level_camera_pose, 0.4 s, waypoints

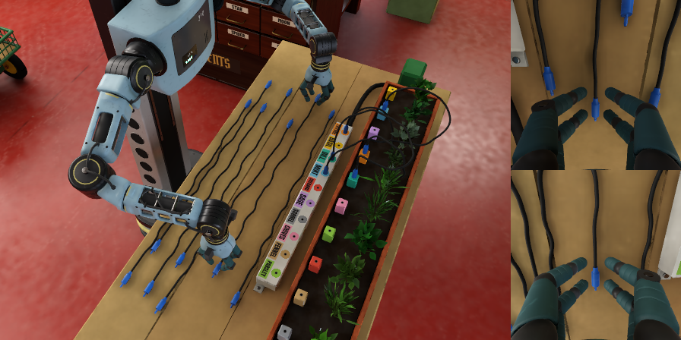R -96 1167 560, 1 100 2, 89 0 -45, 23, tips 18 -19 131, 19 20 131, -19 20 131, -19 -19 131. L 204 1166 1164, 0 100 -2, -89 0 45, 24, tips 19 20 131, 19 -20 131, -19 -20 131, -19 19 131. Base. Camera 1202, 0 81 59, 100 0 0
R476792390501600502589500455023t500500500i500500500m500500500r500500500 L551792541500600498411500545024t500500500i500500500m500500500r500500500 B500500500

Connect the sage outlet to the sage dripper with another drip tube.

R476798390500600502589501455023r500499500 L551797541500600498410500544023
